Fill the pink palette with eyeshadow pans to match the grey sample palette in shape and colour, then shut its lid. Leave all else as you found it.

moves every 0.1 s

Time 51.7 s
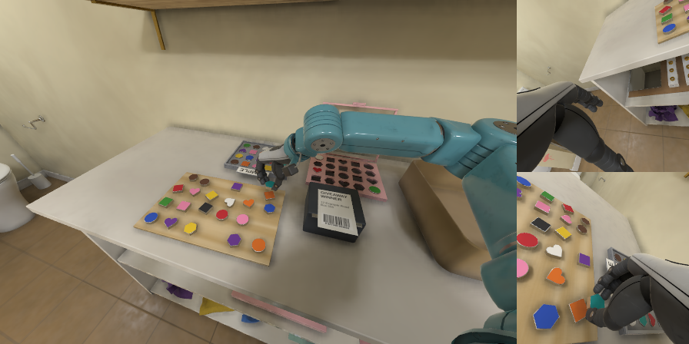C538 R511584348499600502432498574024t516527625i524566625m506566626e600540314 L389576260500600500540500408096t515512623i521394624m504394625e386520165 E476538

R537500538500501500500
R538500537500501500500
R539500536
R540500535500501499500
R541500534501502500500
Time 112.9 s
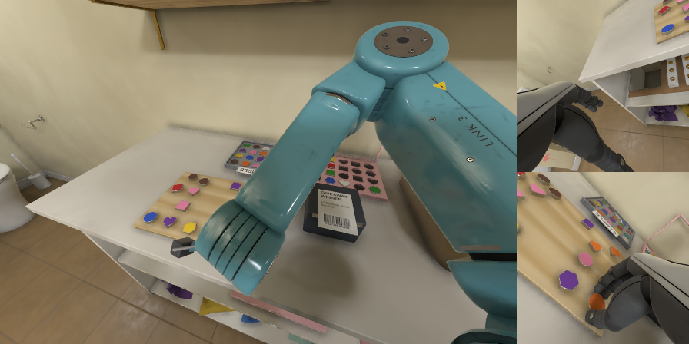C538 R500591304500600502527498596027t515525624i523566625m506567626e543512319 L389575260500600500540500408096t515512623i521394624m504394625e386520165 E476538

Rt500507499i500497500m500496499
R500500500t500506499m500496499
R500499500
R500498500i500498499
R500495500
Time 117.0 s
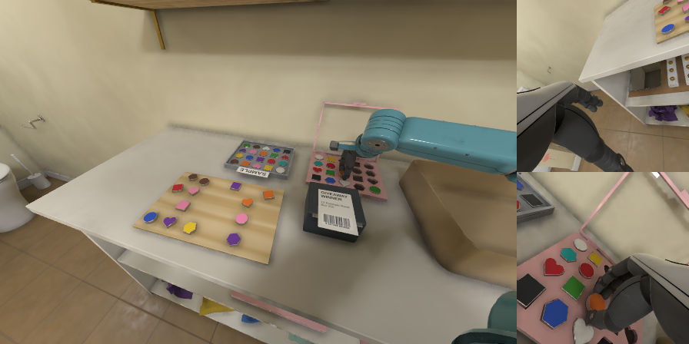C538 R572589365501600502534498594028t515524624i524566625m506568626e620540294 L389575260500600500540500408096t515512623i521394624m504394625e386520165 E476538

Rt500498500i500503500m500503500
Rt500496500i500505500m500505500
Rt500497500
Ri500503500m500502499
hold
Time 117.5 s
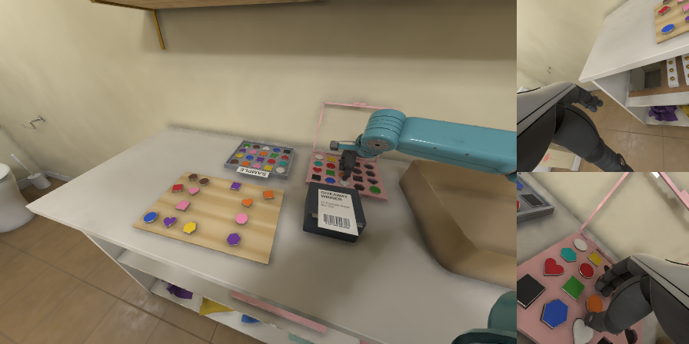C538 R572589365501600502534498594036t515521624i524572625m506573625e620540294 L389575260500600500540500408096t515512623i521394624m504394625e386520165 E476538

hold
R500496500
R498491500
R490488500500499500500
R480487500500498500500
R467491499500497500500
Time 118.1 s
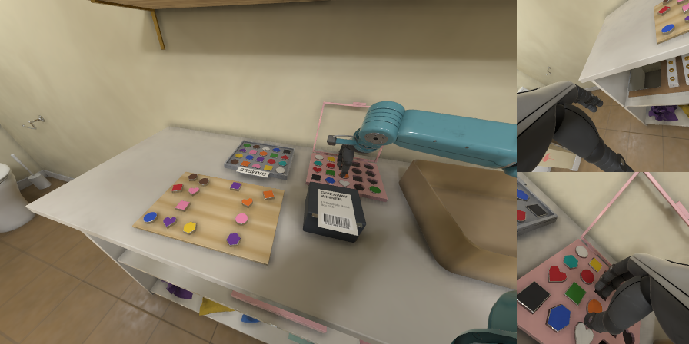C538 R568584365501600502532498595037t515520624i524572625m506573625e618537296 L389575260500600500540500408096t515512623i521394624m504394625e386520165 E476538

R456497499500497500500
R449500499500497500500
R445500500500497500500
R444500500500497500500
R444500499500497501500
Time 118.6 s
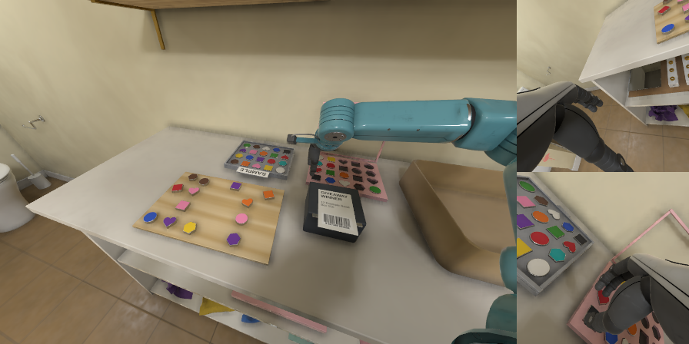C538 R542584365501600502527498596037t515520624i524573625m506573625e602528311 L389575260500600500540500408096t515512623i521394624m504394625e386520165 E476538

R444500499500496501500e456485523
R444500499500496500500e452486520
R444500499500497500500e450490518
R444501499500497501500e452496515
R444500500500496501500e451496511
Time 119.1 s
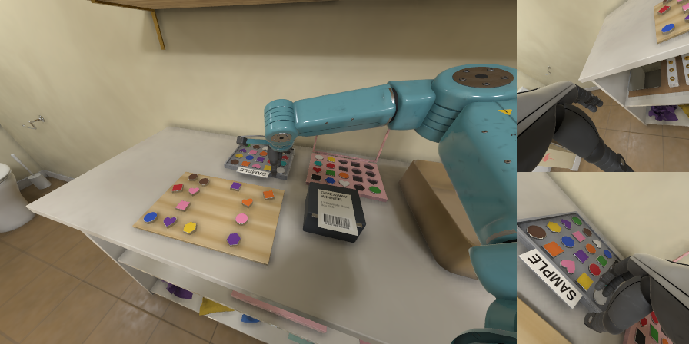C538 R512584365501600501521498598037t515520624i524573625m506573625e576522322 L389576260500600500540500408096t515512623i521394624m504394625e386520165 E476538

R444499499500496500500
R444499499501497500500
R445501499501497500500
R445500500500497501500
R444499499500496501500e448503494
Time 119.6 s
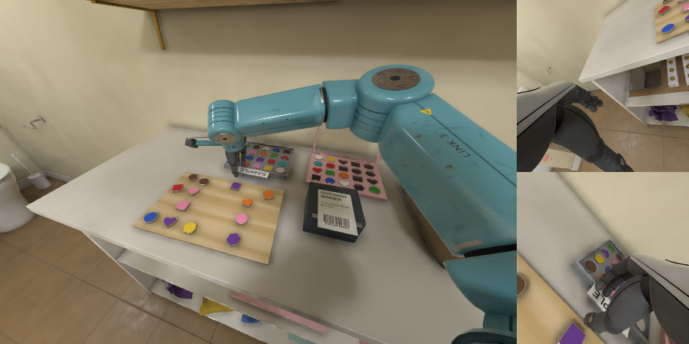C538 R482584364501600501516499599037t515520624i524573625m506573625e549524325 L389576260500600500540500408096t515512623i521394624m504394625e386520166 E476538

R444500499501496500500
R445500499501497500500
R448502500500497501500
R452503500501496501500
R462506500e463519483
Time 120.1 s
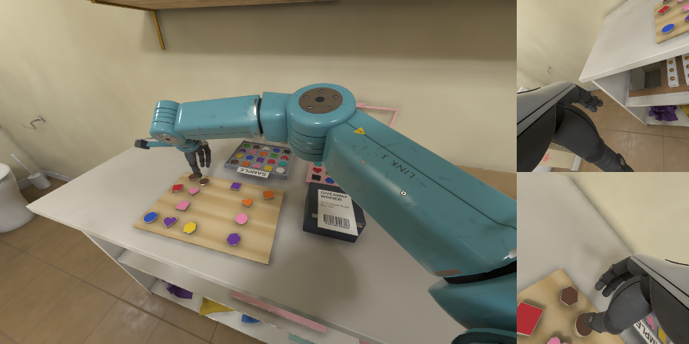C538 R454584364501600501509499600037t515520624i524573625m506573625e521529317 L389576260500600500540500408096t515512623i521394624m504394625e386520165 E476538

R474508500501498500500e474520487
R488506501
R496502501
hold
hold
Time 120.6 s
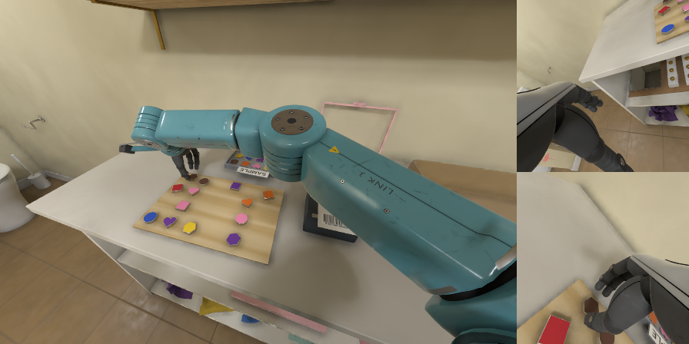C538 R446587364501600502507498600037t515520624i524573625m506573625e514534313 L389576260500600500540500408096t515512623i521394624m504394625e386520165 E476538

hold
R501500500
R501502500500499500500
R500506500
R500509500500499500500e502508502
R499509499e502511502
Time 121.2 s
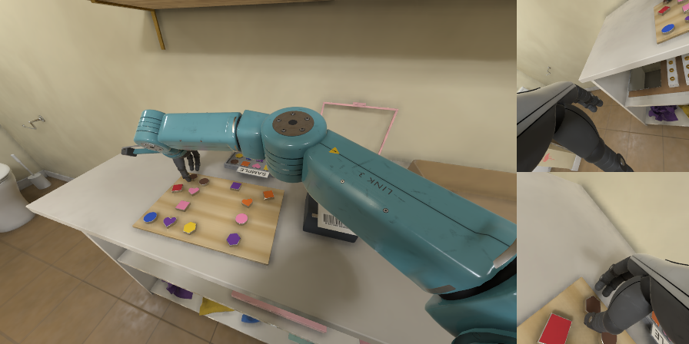C538 R447589364501600502506498600037t515520624i524573625m506573625e514536314 L389576260500600500540500408096t515512623i521394624m504394625e386520165 E476538

R500507500e502508501
R500505500e501505500
Re501503500
hold
hold
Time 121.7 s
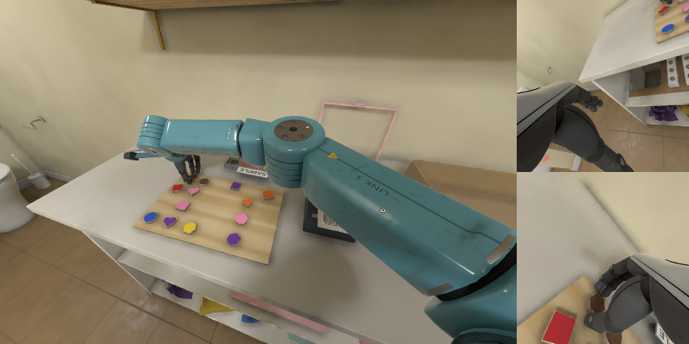C538 R446591364500600502506498600037t515520624i524573625m506573625e515539315 L389576260500600500540500408096t515512623i521394624m504394625e386520166 E476538

hold
Rt500506500i500495500m500495500
Ri500490500m500490500
Ri500496500m500493500
Rt500505500i500495500m500495500
Rt500503500i499499500m500500499
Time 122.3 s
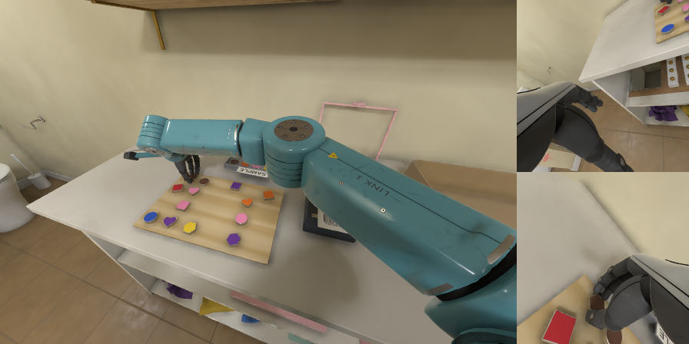C538 R446591364500600502506498600026t515525625i524566625m506566626e515539315 L389576260500600500540500408096t515512623i521394624m504394625e386520166 E476538

Rt501506499i499498500m500499499
hold
Ri500497499m500497499
R500500500m500497500e501505501
R500499500t500504499e501507501
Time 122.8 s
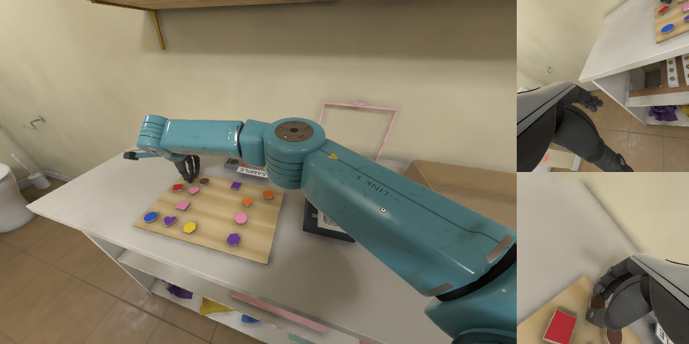C538 R446591364500600502506498600024t515526625i524565625m506566625e515539315 L389576260500600500540500408096t515512623i521394624m504394625e386520165 E476538

R500497500
R500492500m500497499
R505489501
R514487503500501500500
R526488505500502500500
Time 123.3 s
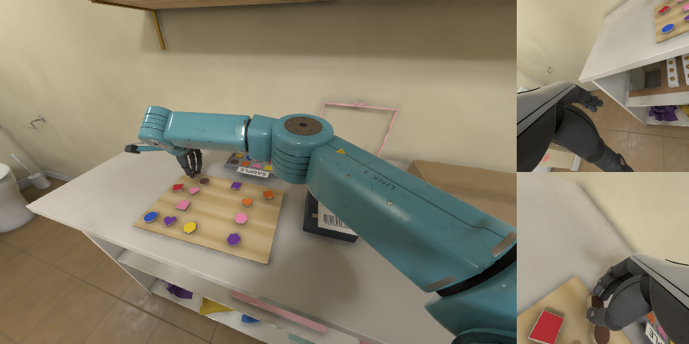C538 R450586365500600502507498600021t515528624i524563625m506565625e518538316 L389576260500600500540500408096t515512623i521394624m504394625e386520165 E476538

R537490505499503500500
R546494505499503500500
R551497505500503500500t500503499e551495518
R554499505500504500500t500504499i500499500e553496514
R555500503499504500500m500497499e552497510
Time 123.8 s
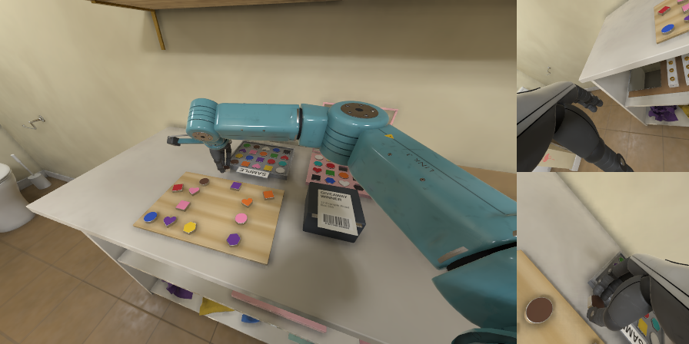C538 R476584367500600502513498599020t515529624i524563625m506565625e542536326 L389576260500600500540500408096t515512623i521394624m504394625e386520165 E476538

R555501502499503500500
R555500501499503499500
R554500499500503499500
R554500498500503500500
R554500497499503500500e550498491
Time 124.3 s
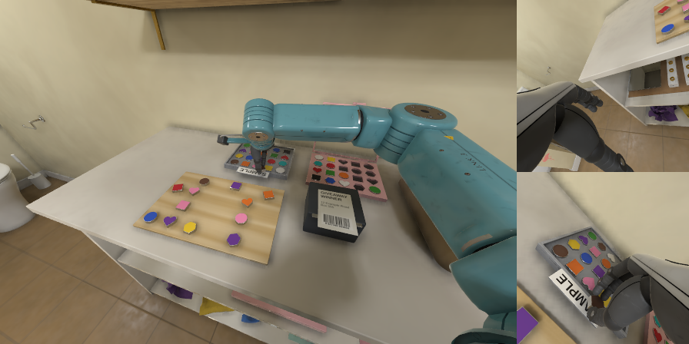C538 R505584367500600502518498598020t515529624i524562625m506565625e570537326 L389576260500600500540500408096t515512623i521394624m504394625e386520165 E476538

R554500496499504499500
R554500494500504499500
R554500493500503500500
R554500493499503500500
R554500492499503499500
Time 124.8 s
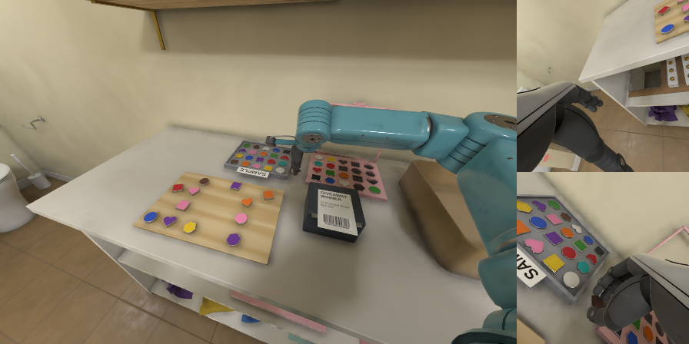C538 R534584363500600502524498597020t515529624i524562625m506565625e596538317 L389576260500600500540500408096t515512623i521394624m504394625e386520165 E476538

R553500490500503499500
R553500489500503500500
R553500488500504500500
R553500487499504500500
R551501487499503500500
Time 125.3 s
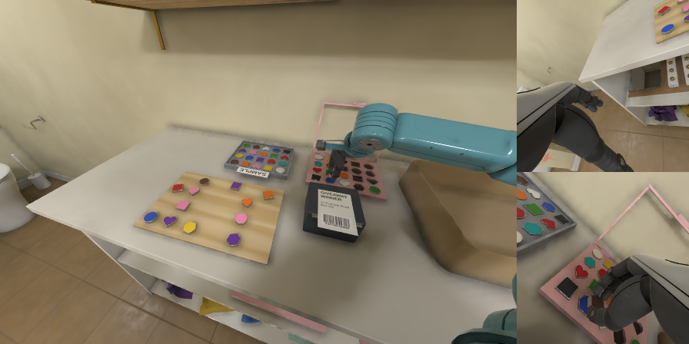C538 R562584357500600502530498595020t515529624i524562625m506565625e617541298 L389576260500600500540500408096t515512623i521394624m504394625e386520165 E476538

R548502486500503499500
R540505488500503499500
R530509491500503500500
R518509494
R508504497
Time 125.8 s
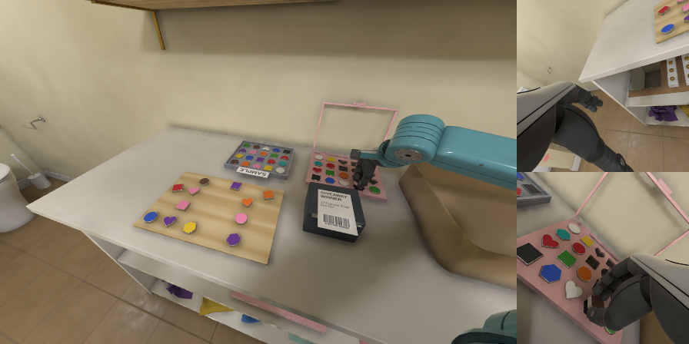C538 R578587351500600502534498594020t515529624i524562625m506565625e627544281 L389576260500600500540500408096t515512623i521394624m504394625e386520165 E476538

hold
hold
R499500500
R499500500500497500500
R500501501500491500500e504504493
R500502501500488500500
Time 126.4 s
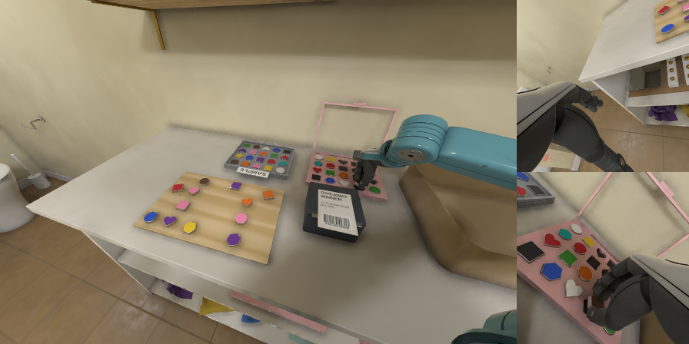C538 R578587351500600502529498596020t515529624i524562625m506565625e628544279 L389576260500600500540500408096t515512623i521394624m504394625e386520165 E476538

R500503501500489500500
R500504500500493500500
R500505500500497500500
R501504500
R501503501
